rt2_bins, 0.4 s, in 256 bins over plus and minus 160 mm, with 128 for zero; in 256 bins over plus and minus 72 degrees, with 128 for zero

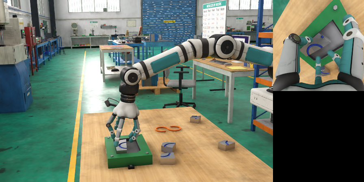R 822 85 82, 14 -1 -99, -99 9 -14, 60, tips 0 -40 146, 94 -31 142, 23 30 146, -23 30 146, -95 -31 143. Base. Camera 933 1227 520, -14 -97 -21, -99 15 -2

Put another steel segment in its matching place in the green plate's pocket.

0 101 142 145 133 112 126 142 128 128 128 135 126 122 128 129 128 128 129 128 120 125 121 128 128 128
